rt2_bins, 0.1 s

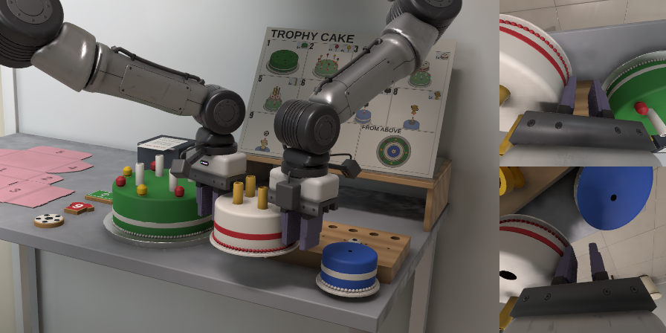R -324 -130 92, -1 0 -100, -85 -53 1, 23. L -171 -32 91, 0 0 -100, 85 53 1, 23. Base. Camera -1219 235 465, 92 -29 -26, -29 -96 4

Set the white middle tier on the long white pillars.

0 129 128 140 128 128 128 188 128 128 139 128 128 128 188 128 128 128
